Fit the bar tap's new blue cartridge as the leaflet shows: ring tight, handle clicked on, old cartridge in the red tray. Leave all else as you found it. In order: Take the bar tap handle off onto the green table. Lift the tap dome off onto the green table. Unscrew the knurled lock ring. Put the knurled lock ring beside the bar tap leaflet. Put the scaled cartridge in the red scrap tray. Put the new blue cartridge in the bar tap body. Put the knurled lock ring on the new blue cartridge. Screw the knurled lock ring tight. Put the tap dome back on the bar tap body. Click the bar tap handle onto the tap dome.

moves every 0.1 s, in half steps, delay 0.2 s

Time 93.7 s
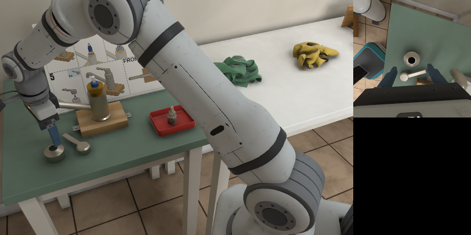C541 R412654405501600500431501573079e481545368

R500498500
hold
R500502500
R500518500
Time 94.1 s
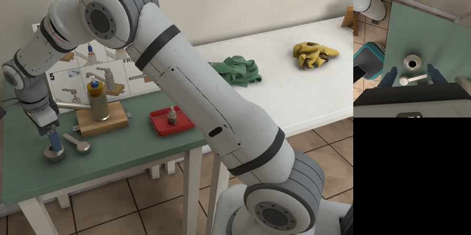C541 R411656404501600500430500572079e480546368

R500536500
R500552500
R500556500
R500546500
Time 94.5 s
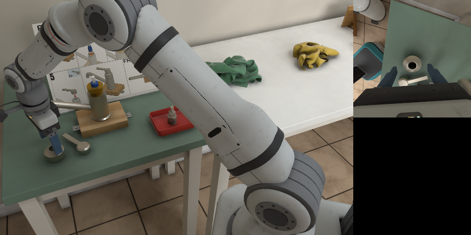C541 R411660404501600500430500572079e478548369

R500534500
R502518501
hold
hold
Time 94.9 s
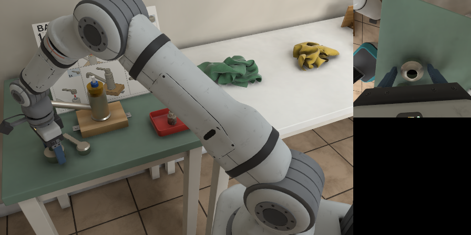C541 R411670404501600500430500572079e475553370

R500498500500500500464
hold
hold
hold
